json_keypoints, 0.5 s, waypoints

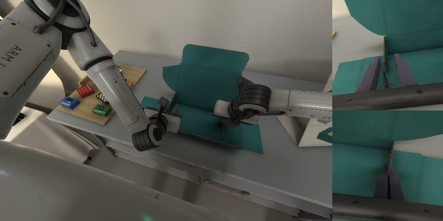R 502 -122 22, 38 0 -93, -3 -100 -1, 2. L 492 106 60, 87 -3 -48, -3 -100 0, 36. Base. Head 17 52. Camera 139 23 488, 59 18 -79, 29 -96 0
{"right": {"points": [457.4, -121.3, 133.1, 502.7, -110.6, 21.9, 502.1, -132.9, 21.8]}, "left": {"points": [386.8, 108.9, 118.0, 491.0, 77.9, 60.0, 492.6, 133.5, 59.9]}, "base": [0.0, 0.0, 0.000], "head": [0.298, 0.908]}

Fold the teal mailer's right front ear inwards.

{"right": {"points": [458.0, -124.1, 117.6, 500.8, -114.8, 5.4, 500.3, -134.9, 5.4]}, "left": {"points": [388.8, 108.7, 117.2, 493.1, 79.7, 59.2, 494.4, 132.4, 59.1]}, "base": [0.0, -0.1, 0.000], "head": [0.296, 0.907]}
